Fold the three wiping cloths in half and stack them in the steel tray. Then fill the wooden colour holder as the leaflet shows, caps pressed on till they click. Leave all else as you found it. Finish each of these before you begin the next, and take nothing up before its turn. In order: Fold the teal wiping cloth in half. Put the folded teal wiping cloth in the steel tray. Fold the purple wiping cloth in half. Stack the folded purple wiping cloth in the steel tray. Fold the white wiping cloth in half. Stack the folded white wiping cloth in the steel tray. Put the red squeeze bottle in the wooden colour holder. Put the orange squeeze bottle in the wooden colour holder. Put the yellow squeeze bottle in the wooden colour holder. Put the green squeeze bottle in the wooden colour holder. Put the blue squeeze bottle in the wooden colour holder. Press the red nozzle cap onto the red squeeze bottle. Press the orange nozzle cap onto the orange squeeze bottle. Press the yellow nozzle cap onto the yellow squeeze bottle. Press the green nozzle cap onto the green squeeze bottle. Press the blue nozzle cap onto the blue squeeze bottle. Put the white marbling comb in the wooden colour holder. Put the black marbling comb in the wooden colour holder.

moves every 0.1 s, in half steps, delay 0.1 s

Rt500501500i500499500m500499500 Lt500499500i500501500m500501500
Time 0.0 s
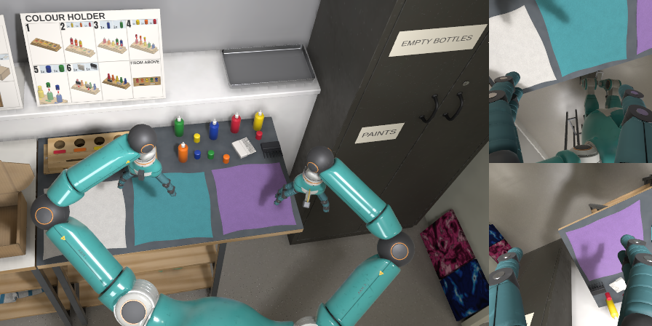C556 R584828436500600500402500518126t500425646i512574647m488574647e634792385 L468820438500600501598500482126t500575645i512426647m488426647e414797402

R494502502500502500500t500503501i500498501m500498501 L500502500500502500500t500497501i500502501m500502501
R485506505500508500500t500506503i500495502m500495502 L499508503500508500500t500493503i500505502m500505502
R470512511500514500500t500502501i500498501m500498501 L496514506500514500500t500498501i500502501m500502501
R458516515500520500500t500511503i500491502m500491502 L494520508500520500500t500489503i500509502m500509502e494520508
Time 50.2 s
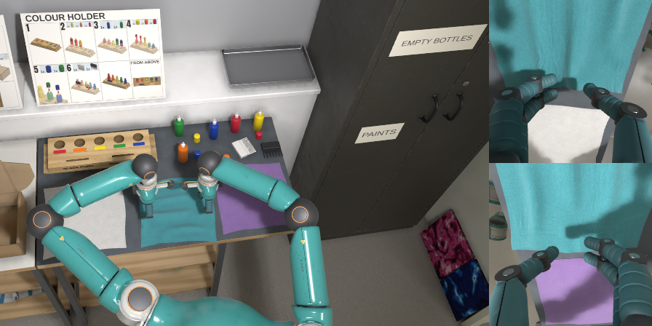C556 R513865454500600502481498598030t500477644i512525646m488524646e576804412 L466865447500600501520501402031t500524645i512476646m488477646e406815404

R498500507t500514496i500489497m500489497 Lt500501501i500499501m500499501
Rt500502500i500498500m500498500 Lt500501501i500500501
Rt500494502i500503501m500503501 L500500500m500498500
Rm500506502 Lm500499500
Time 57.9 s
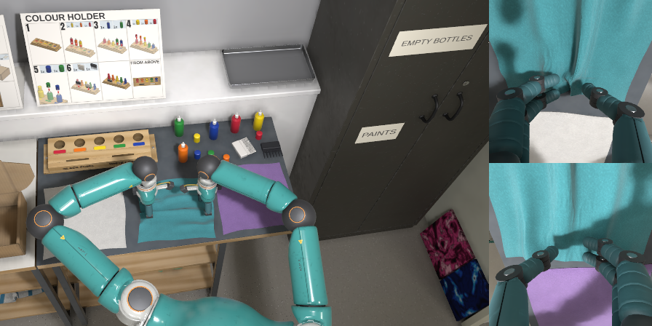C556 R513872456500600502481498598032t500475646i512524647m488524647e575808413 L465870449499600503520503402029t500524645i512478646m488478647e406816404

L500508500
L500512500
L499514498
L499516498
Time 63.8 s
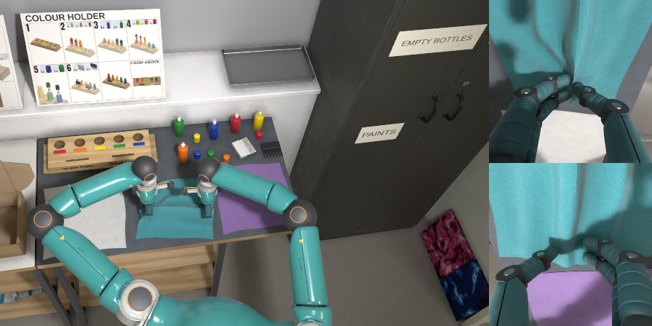C556 R514875455500600502481498598032t500475646i512524647m488524647e576809414 L466869448499600503520503402000t500509647i512492648m488494647e406816404

hold
R499502498
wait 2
Rt500504500i500495500m500495500
R500500500501500502500t500505500m500494500
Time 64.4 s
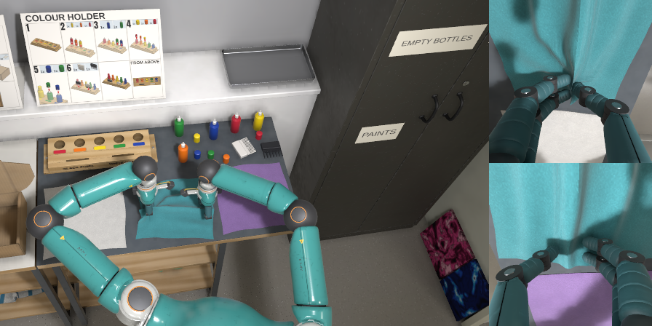C556 R514876454500600502481498598032t500475646i512524647m488524647e577809414 L466869448499600503520503402000t500509647i512492648m488494647e406816404

Rt500505500i500494500
Rt500505500i500494500m500494500
Rt500505500i500494500m500494500
Rt500505500i500494500m500494500
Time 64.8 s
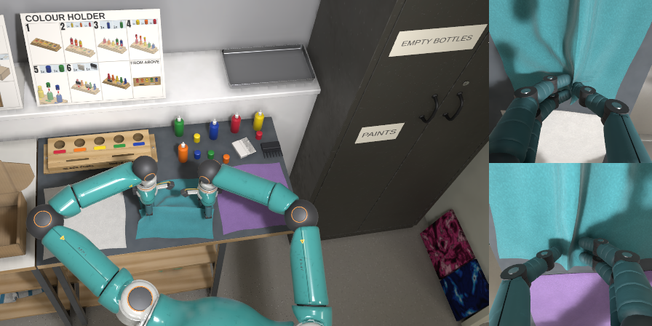C556 R514876454499600503481497598020t500481646i512518647m488518647e577809414 L466869448499600503520503402000t500509647i512492648m488494647e406816404

Rt500505500i500494500m500493499
R500502500t500505500i500494500m500493499
Rt500505500i500494500m500493500
Rt500505500i500494500m500494500
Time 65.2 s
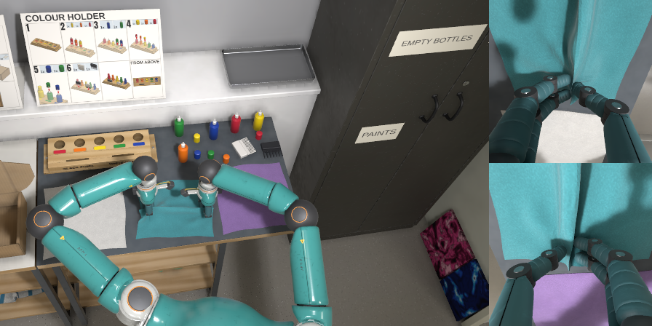C556 R514876454499600503481497598008t500487646i512511647m488512647e577809414 L466869448499600503520503402000t500509647i512492648m488494647e406816404

Rt500505500i500494500m500494500
Rt500506500i500493500m500492499
Rt500507499i500493499m500497498
Rt500505498i500495498m500493498
